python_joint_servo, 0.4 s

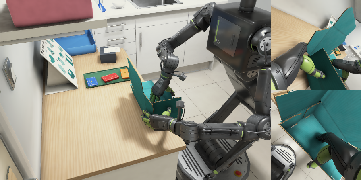R joints 45 19 -66 108 35 -99 57, 385 -18 837, -33 -10 -94, 91 22 -34, 96, tips 15 -11 123, 21 106 124, 4 106 125, -13 107 122, -28 104 102. L joints 21 31 -18 86 98 -60 15, 486 111 901, -29 -90 -32, -96 26 13, 96, tips 15 12 123, 21 -106 124, 4 -107 125, -12 -107 121, -28 -104 102. Torso joints 436. Base. Camera 802 831 1589, -23 -78 -59, -95 31 -3
right.servo_j([0.789, 0.334, -1.148, 1.892, 0.615, -1.722, 0.989])
right.gripper.move(0.096)
right.move_thumb(0.015, -0.011, 0.123)
right.move_index(0.021, 0.106, 0.124)
right.move_middle(0.004, 0.106, 0.125)
right.move_ring(-0.013, 0.107, 0.122)
right.move_little(-0.028, 0.104, 0.102)
left.servo_j([0.358, 0.535, -0.317, 1.499, 1.703, -1.056, 0.265])
left.gripper.move(0.096)
left.move_thumb(0.015, 0.012, 0.123)
left.move_index(0.021, -0.106, 0.124)
left.move_middle(0.004, -0.107, 0.125)
left.move_ring(-0.012, -0.107, 0.121)
left.move_little(-0.028, -0.104, 0.102)
torso.move(0.436)
base.move(0.000, 0.000, 0.000)

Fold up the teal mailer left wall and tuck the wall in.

right.servo_j([0.781, 0.331, -1.145, 1.855, 0.654, -1.723, 0.970])
right.move_thumb(0.015, -0.008, 0.123)
right.move_index(0.021, 0.107, 0.123)
right.move_middle(0.005, 0.106, 0.127)
left.servo_j([0.221, 0.502, -0.304, 1.595, 1.668, -0.916, 0.382])
left.move_thumb(0.017, 0.011, 0.123)
left.move_index(0.021, -0.109, 0.123)
left.move_middle(0.004, -0.106, 0.125)
left.move_little(-0.028, -0.105, 0.102)
